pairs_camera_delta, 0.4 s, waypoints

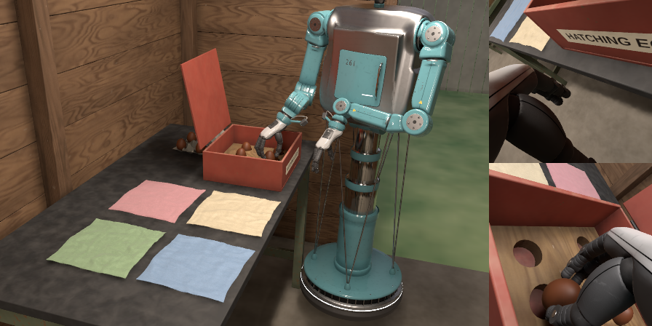R 97 -31 1933, -1 92 39, -95 11 -28, 37, tips 15 19 124, 21 70 125, 4 72 126. L 305 1 1930, 6 89 46, 67 -38 64, 96, tips 15 12 123, 21 -106 124, 4 -106 125. Base. Camera 1618, 1 -92 -39

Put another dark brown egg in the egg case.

R: position x=-1 y=+19 z=+8 grip=-15 thumb thumb_x=+0 thumb_y=+7 thumb_z=-1 index index_x=+0 index_y=-4 index_z=-1 middle middle_x=+0 middle_y=-4 middle_z=-1 | L: position x=+0 y=+0 z=+0 | base forward=+0 left=+0 turn_left=+0.0
